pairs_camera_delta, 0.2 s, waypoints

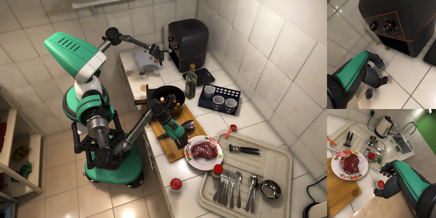R 67 146 990, 3 63 77, 81 43 -39, 54, tips 15 12 124, 21 81 126, 4 81 126, -12 82 122, -27 84 109. L -14 -356 1546, 12 58 81, -10 81 -57, 35, tips 15 -22 124, 23 -71 125, 6 -72 125, -10 -40 66, -22 -40 59. Base. Camera 1123, -4 -63 -77

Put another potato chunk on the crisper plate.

R: position x=+1 y=-1 z=-1 grip=-1 thumb thumb_x=+0 thumb_y=+0 thumb_z=+0 index index_x=+0 index_y=+0 index_z=+0 ring ring_x=+0 ring_y=+0 ring_z=+0 little little_x=+0 little_y=+0 little_z=+0 | L: position x=-26 y=-68 z=+67 rotation rx=+0.0 ry=-0.3 rz=-0.2 grip=+1 thumb thumb_x=+0 thumb_y=+0 thumb_z=+0 index index_x=+0 index_y=+0 index_z=+0 middle middle_x=+0 middle_y=+0 middle_z=+0 ring ring_x=+0 ring_y=+0 ring_z=+0 little little_x=+0 little_y=+0 little_z=+0 | base forward=+0 left=+1 turn_left=+0.0
